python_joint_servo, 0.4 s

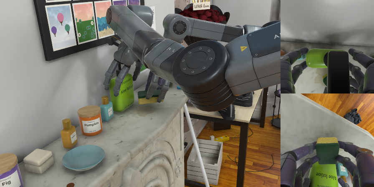R joints 52 33 -49 88 -126 83 97, 704 -60 61, 31 19 -93, -52 85 0, 47, tips 22 -32 176, 22 34 176, -22 33 177, -22 -33 176. L joints 64 16 -51 67 -136 80 -51, 814 -8 113, 44 -12 -89, 1 -99 14, 112, tips 22 69 176, 22 -63 176, -22 -66 176, -22 65 176. Torso joints 878. Camera 251 774 417, 49 -80 -35, -86 -50 -7
right.servo_j([0.901, 0.571, -0.847, 1.536, -2.201, 1.456, 1.699])
right.gripper.move(0.047)
right.move_thumb(0.022, -0.032, 0.176)
right.move_index(0.022, 0.034, 0.176)
right.move_middle(-0.022, 0.033, 0.177)
right.move_ring(-0.022, -0.033, 0.176)
left.servo_j([1.117, 0.274, -0.886, 1.163, -2.382, 1.404, -0.897])
left.gripper.move(0.112)
left.move_thumb(0.022, 0.069, 0.176)
left.move_index(0.022, -0.063, 0.176)
left.move_middle(-0.022, -0.066, 0.176)
left.move_ring(-0.022, 0.065, 0.176)
torso.move(0.878)

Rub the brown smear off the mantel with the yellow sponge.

right.servo_j([0.907, 0.632, -0.811, 1.631, -2.155, 1.522, 1.718])
right.gripper.move(0.031)
right.move_thumb(0.022, -0.028, 0.176)
right.move_index(0.022, 0.029, 0.176)
right.move_middle(-0.022, 0.030, 0.176)
right.move_ring(-0.022, -0.030, 0.176)
left.servo_j([1.117, 0.276, -0.885, 1.162, -2.380, 1.403, -0.899])
left.gripper.move(0.098)
left.move_thumb(0.022, 0.063, 0.177)
left.move_index(0.022, -0.051, 0.177)
left.move_middle(-0.022, -0.052, 0.177)
left.move_ring(-0.022, 0.050, 0.177)
